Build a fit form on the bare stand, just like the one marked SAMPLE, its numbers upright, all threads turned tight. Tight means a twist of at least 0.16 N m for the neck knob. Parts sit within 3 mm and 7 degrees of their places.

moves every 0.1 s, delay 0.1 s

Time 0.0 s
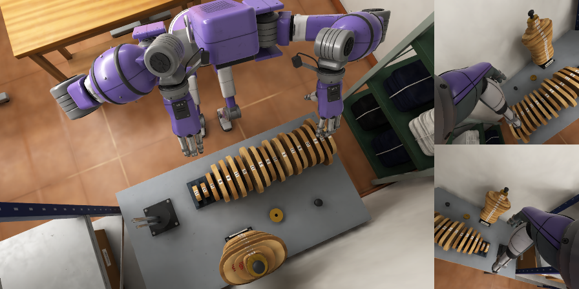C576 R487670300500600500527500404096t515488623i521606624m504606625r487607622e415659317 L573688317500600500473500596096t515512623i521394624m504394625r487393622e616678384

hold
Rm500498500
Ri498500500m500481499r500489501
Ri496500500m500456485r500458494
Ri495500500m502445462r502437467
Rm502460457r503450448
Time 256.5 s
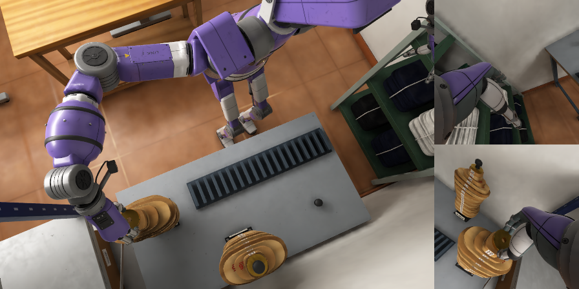C576 R444689241500600500551500414047t515514624i524577625m506575626r490544555e429652333 L677715373500600500443500582096t515512623i521394624m504394625r487393622e636661463

R503510498
R501513499t501521496i499489498m500490497
R500514500t500507499i500496499m500496499
R500512500t500499500i500501500m500501500
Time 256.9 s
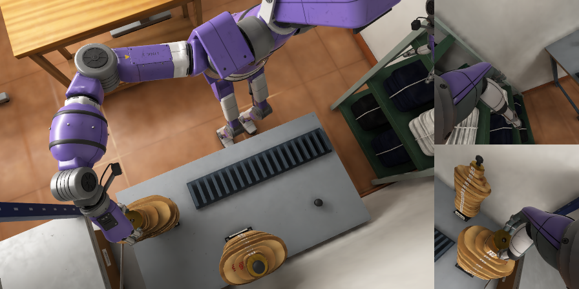C576 R445693240500600500551500414048t515514624i524577625m506575626r490544555e429652333 L677715373500600500443500582096t515512623i521394624m504394625r487393622e636661463

R500507500t500499500i500502500
Rt500499500i500502500m500502500
Rt500499500i500502500m500502500
Rt500496500i500505500m500507500r500499502
Rt501492500i500509500m500511500r500498505
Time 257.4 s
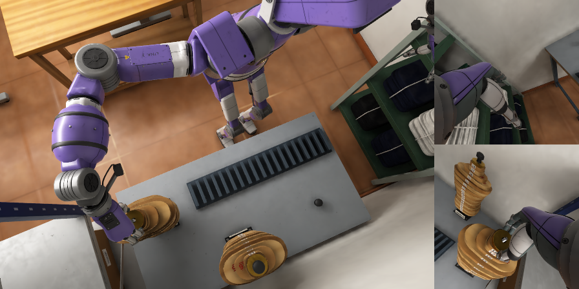C576 R445696240500600500551500414053t514511624i524579625m506578626r490544555e429653333 L677715373500600500443500582096t515512623i521394624m504394625r487393622e636661463

Rt501494500r500497506
Rt500497500r500498507
Rr500499505
R500490500t500501500r500500504
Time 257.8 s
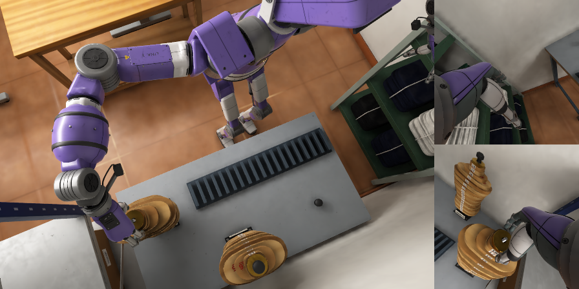C576 R445696240500600500551500414069t515504624i524588625m506588626r490540562e429653333 L677715373500600500443500582096t515512623i521394624m504394625r487393622e636661463

R501477500
R511469505
R525469511
R538476516501499500500
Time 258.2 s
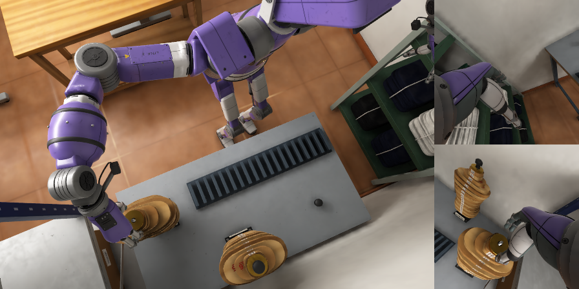C576 R447688241500600499551500414069t515505624i524588625m506589626r490540566e430651333 L677715373500600500443500582096t515512623i521394624m504394625r487393622e636661463

R548486519t500502500i500498500m500498499
R553496520t500507500i500492500m500493499
R553501519500499499500t500512500i500488500m500488500
R553508516500498499500t500509500i499496500m500496500r500500499
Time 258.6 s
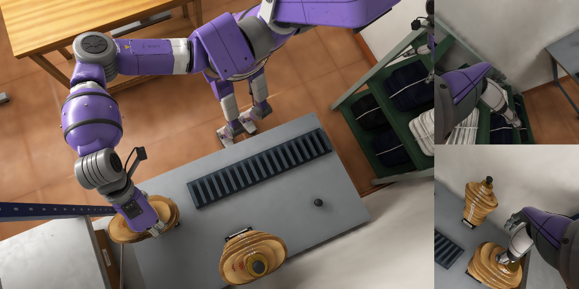C576 R465681248499600500552501414063t515507624i524585625m506586625r490540566e430647337 L677715373500600500443500582096t515512623i521394624m504394625r487393622e636661463

R553514512t500499500i500499500r500499500
R552520508t500501500i500498500m500497500
R551523506500499500500t501510499i500494500m500493499r500500499
R550527504500498500500t500501500i500499500m500499500r500501500
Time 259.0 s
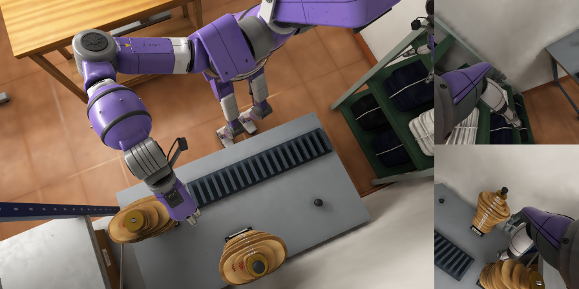C576 R486686254500600500553500415052t515513624i524579625m506580625r490540566e431644335 L677715373500600500443500582096t515512623i521394624m504394625r487393622e636661463

R548530501500498499500t500504500i500497500m500498500
R547532500t499498500i500501500m500500501r500500501
R547531500500499499500
R548532500i500501500
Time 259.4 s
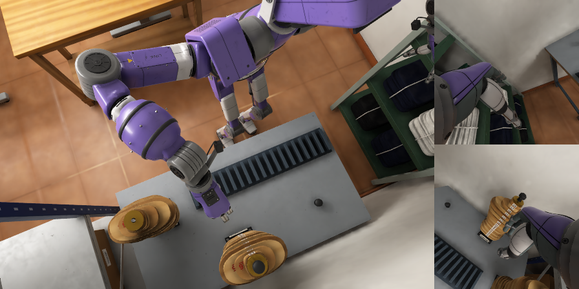C576 R504697255500600500555500416043t515519624i524576625m506577625r490541566e435646322 L677715373500600500443500582096t515512623i521394624m504394625r487393622e636661463

R547532499499499500500t500499500
R546532499499498500500
R546531500
R547532500e535563463
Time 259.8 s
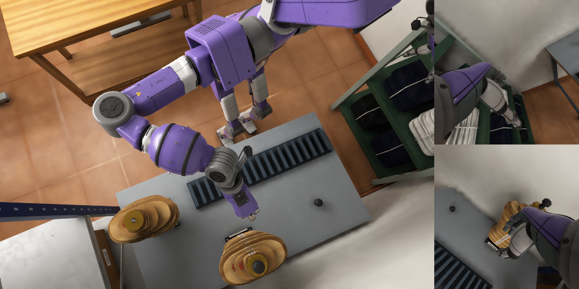C576 R526712255500600500556500417044t515518624i524576625m506576626r490540566e442663303 L677715373500600500443500582096t515512623i521394624m504394625r487393622e636661463

R548532500500499500500
R548532500500498500500
R548533500
R546531500499499500500
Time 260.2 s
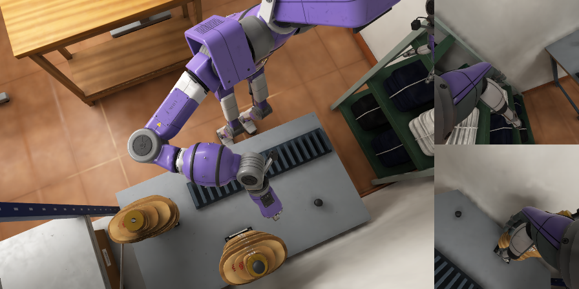C576 R546725256500600501558501418044t515518624i524576625m506576626r490540566e458688290 L677715373500600500443500582096t515512623i521394624m504394625r487393622e636661463

R547532500499498500500
R546532500
R547532500500499499500
R547533500500499499500
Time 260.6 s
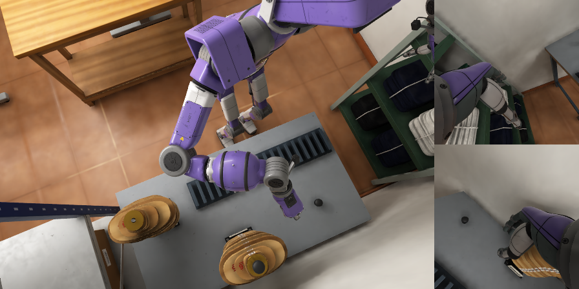C576 R563736256499600500559501419044t515518624i524576625m506576626r490540566e477703286 L677715373500600500443500582096t515512623i521394624m504394625r487393622e636661463

R546532500
R546533500499498500500
R546533500e543514503
R545535499
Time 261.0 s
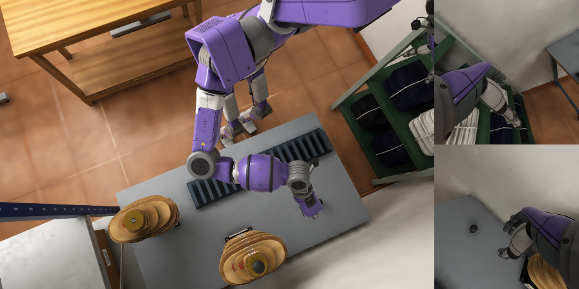C576 R584752256499600500561501420044t515518624i524576625m506576626r490540566e495713286 L677715373500600500443500582096t515512623i521394624m504394625r487393622e636661463

R544537499500499499500
R539538499
R534539499
R523536500499499499500
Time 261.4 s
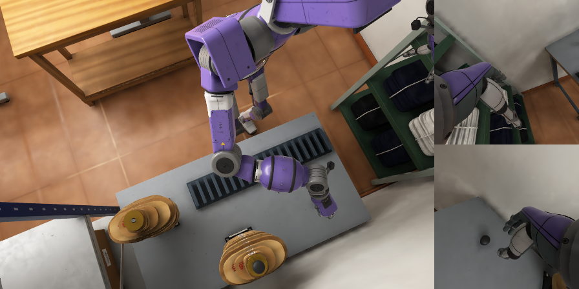C576 R602766257499600500562501421044t515518624i524576625m506576626r490540566e513718290 L677715373500600500443500582096t515512623i521394624m504394625r487393622e636661463

R512528500
R503517499
hold
hold
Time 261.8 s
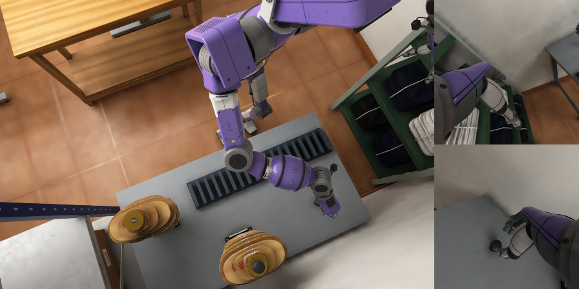C576 R609778257500600500563500422044t515518624i524576625m506576626r490540566e521721294 L677715373500600500443500582096t515512623i521394624m504394625r487393622e636661463

hold
R500510502
R499519504
R499524505
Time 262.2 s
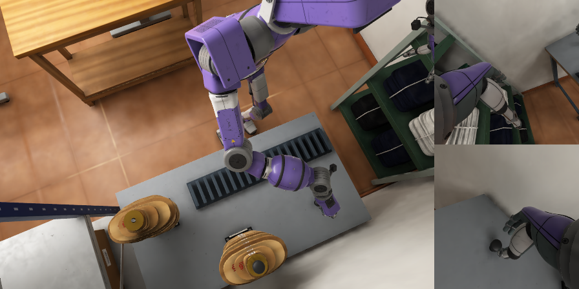C576 R609779257500600499563499422044t515518624i524576625m506576626r490540566e521721295 L677715373500600500443500582096t515512623i521394624m504394625r487393622e636661463

R500520502t500502500i500497500m500497500
R500515500t500508500i500492500m500491500
R500507500t500506500i500494500m500495500
R500502500500499500500t501511498i499495499m500495498r500500499
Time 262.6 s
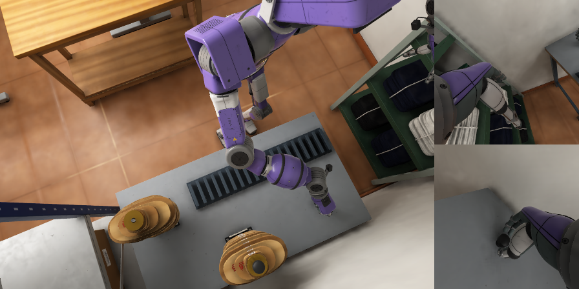C576 R609788258500600500563500422038t515520624i524573625m506572626r490540566e522724297 L677715373500600500443500582096t515512623i521394624m504394625r487393622e636661463

Rt500500501i500498500m500497500r501500500
Rt500502500i500496500m500495500r500500501
Rt500504500i500498500m500499500r500500501
Rt502521493i499491497m500492496r500500498
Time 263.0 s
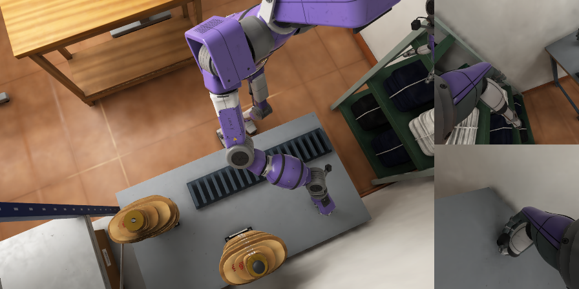C576 R609788258500600500563500423028t515525624i524568625m506567625r490540566e522724298 L677715373500600500443500582096t515512623i521394624m504394625r487393622e636661463

R500499500500501500500t504535486i498484495m500485493r500500497
R500491500t505538482i498481493m499482491r500500497e498496495
R500480500t504538483i497478493m499480491r500500497
R497464500m499479491r500500497
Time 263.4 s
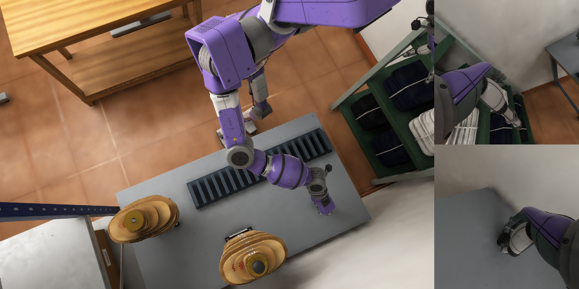C576 R609788258500600500563500422023t515529623i524567625m506567625r490540564e522723297 L677715373500600500443500582096t515512623i521394624m504394625r487393622e636661463

R492453500t504536483r500500497
R480450500501501500500t504534486i498482494m500483493r500500497
R468454500t503529488i498485495m500486494e466487484
R460458499500502500500t502525491i498487496m500488496r500501497e459486485
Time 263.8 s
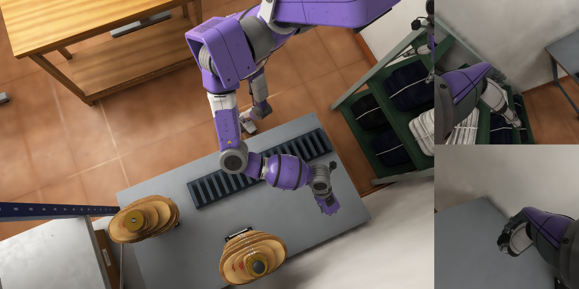C576 R605770258500600500562499422023t515528624i524566625m505565625r490540560e515720292 L677715373500600500443500582096t515512623i521394624m504394625r487393622e636661463

R457461499t502522493i498489497m500490497
R454463500501502501500t501520494i498490497
R452463500t501518495m500491496r500501499
R451464499501501501500t501516495i499491497
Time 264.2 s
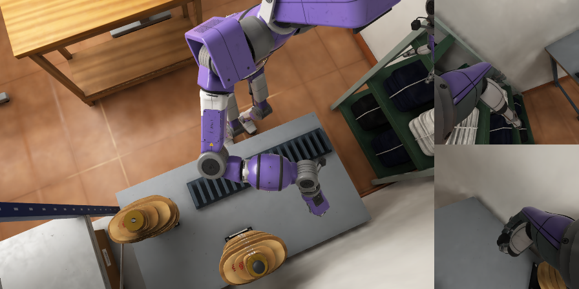C576 R588754258501600499560499420024t515528624i524566625m506566625r490541557e498714287 L677715373500600500443500582096t515512623i521394624m504394625r487393622e636661463

R453467499500501500500i499492498m500492497r499501499
R452466499500502500500t502521493i499490497m500491496r499501499
R452466500501502501500t502528490i498487496m500488495
R451465500501502501500t503531488i498485495m500486494
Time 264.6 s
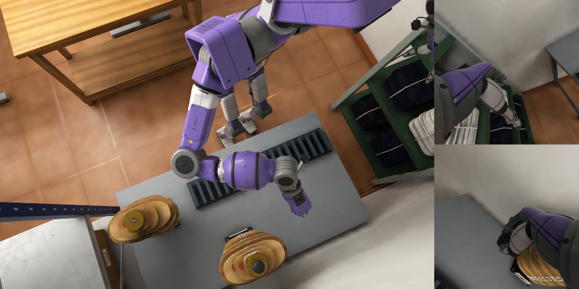C576 R569739257501600499559499419024t515527624i524566625m506566625r489543556e480706286 L677715373500600500443500582096t515512623i521394624m504394625r487393622e636661463

R452466500t503532487i498484494m500485493e455463508
R452466499500502500500t503532487i498483494m500484493e454457512
R452466499t503531488i497484495m499484494
R453466499501502500500t503529489i497485495m499485494
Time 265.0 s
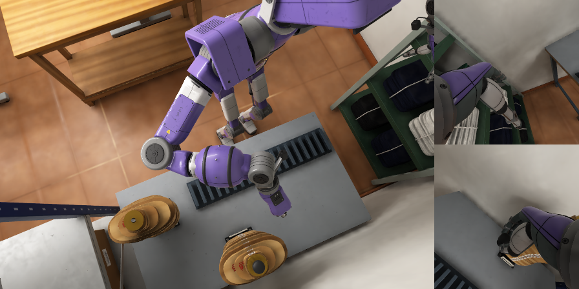C576 R548725257500600499557499418023t515528624i525565625m507566625r489543556e461691289 L677715373500600500443500582096t515512623i521394624m504394625r487393622e636661463

R452466500501502500500t503527491i497487496m499487495
R452465500t502524493i498488497m500489496
R452465500500502500500t502522493i498489497
R452465499t502520494i498490497m500490496
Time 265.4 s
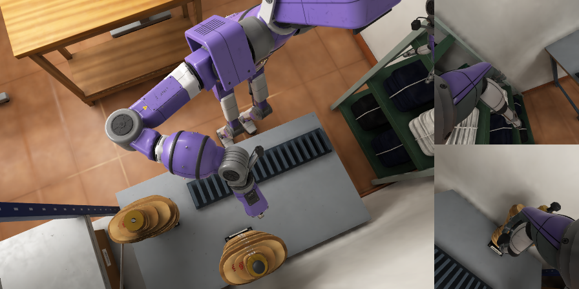C576 R529711256500600500555500416023t515528624i524566625m506566625r489543556e443667301 L677715373500600500443500582096t515512623i521394624m504394625r487393622e636661463

R452465499500502501500t502518495m500491497e483451549
R452466499500502501500t502517495i499491497m500492497e487467546
R452467499501502500500
R452468499501502500500t501519495m500491497
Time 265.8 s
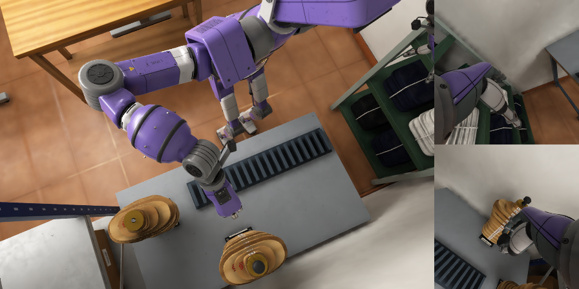C576 R509697256500600499552499415024t515527624i523566625m506566625r489543556e435646321 L677715373500600500443500582096t515512623i521394624m504394625r487393622e636661463

R451469498500502500500t502522493i498489497m500489496
R450472496500502500500t502524492i498488497
R447475493
R446481490501501501500t502523492
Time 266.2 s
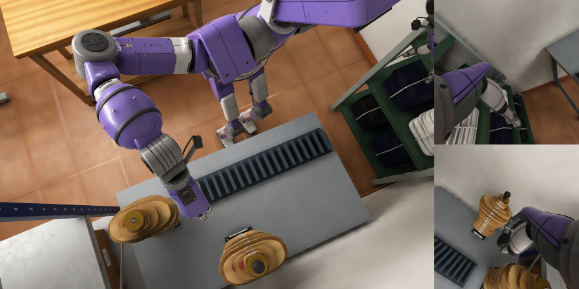C576 R489684254501600499550499413024t515527624i524566625m506566625r489543556e432642335 L677715373500600500443500582096t515512623i521394624m504394625r487393622e636661463

R445486487501502501500
R445493483t502521493i498489496
R447500480500502501500
R447506478t501520494i498489497m500490496
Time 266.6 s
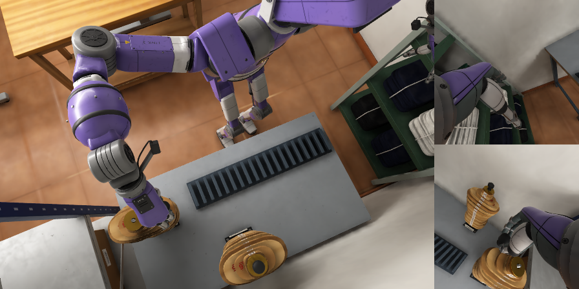C576 R466678249501600500548500412024t515528624i524566625m506566625r489543556e430644338 L677715373500600500443500582096t515512623i521394624m504394625r487393622e636661463

R451510480t502522493m500489496
R466515486t502524492i498488496m500488495
R481517492
R493512496t502523493m500489496
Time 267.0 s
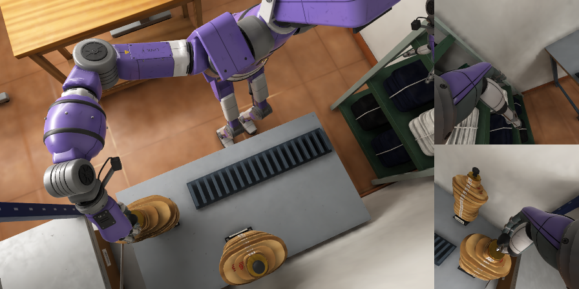C576 R447682241500600500547500412024t515528624i524566625m506566625r489543556e430649333 L677715373500600500443500582096t515512623i521394624m504394625r487393622e636661463

hold
Rt502524492
hold
R500501501
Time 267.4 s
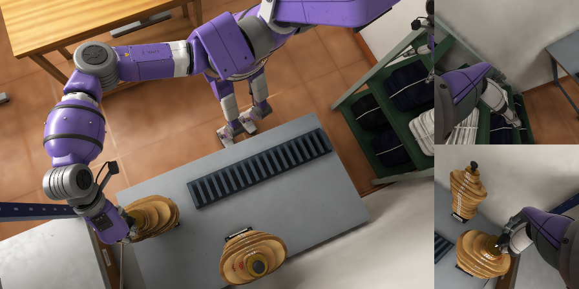C576 R445685240500600500547500412024t515527624i523566625m506566625r489543556e430650332 L677715373500600500443500582096t515512623i521394624m504394625r487393622e636661463

R501503502
R501504503
R501505502
R500505501
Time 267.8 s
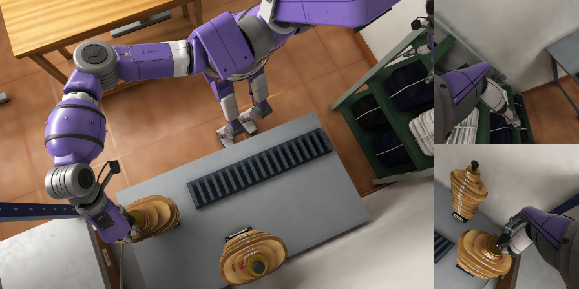C576 R446686241500600500547500412024t515527624i524566625m506566625r489543556e430650333 L677715373500600500443500582096t515512623i521394624m504394625r487393622e636661463

R500505500
R500504500500504500500
R500503500500520500500
R500501500500538500500
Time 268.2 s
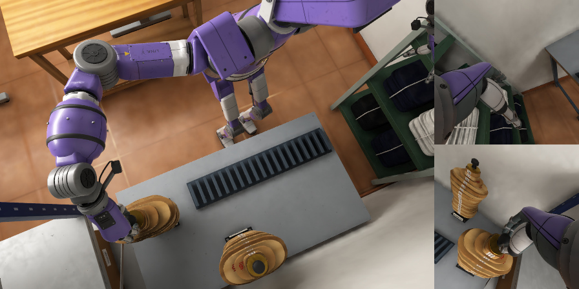C576 R446688241500600500545500411024t515527624i523566625m506566625r489543556e430650334 L677715373500600500443500582096t515512623i521394624m504394625r487393622e636661463

R500500501500547500500
R499501500500549500500
R499501500500549500500
R499500501500550500500
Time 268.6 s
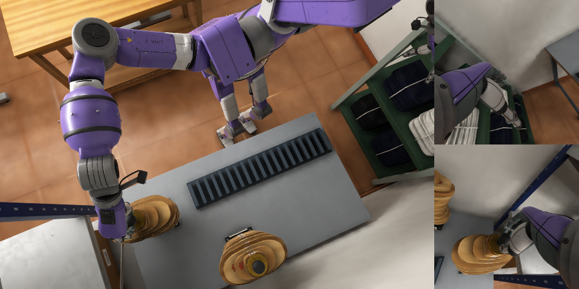C576 R446688241500600501488501401024t515527624i524566625m506566625r489543556e434635338 L677715373500600500443500582096t515512623i521394624m504394625r487393622e636661463

R499500501499549500500
R499500501499550500500m499488495
R499500501500549500500
R499500500500549500500
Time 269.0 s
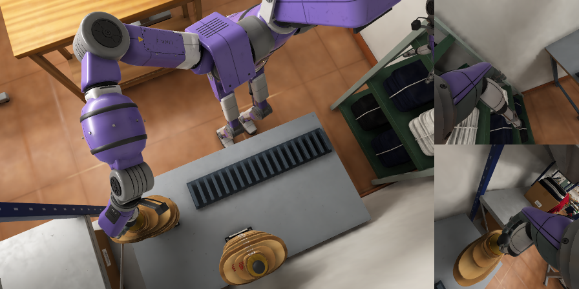C576 R446688241500600500427500432024t515527624i524566625m506566625r489543556e444622330 L677715373500600500443500582096t515512623i521394624m504394625r487393622e636661463

R499500501500550500500
R499500501500547500500t502526491i498487496
R499500501500531500500
R499500501500513500500
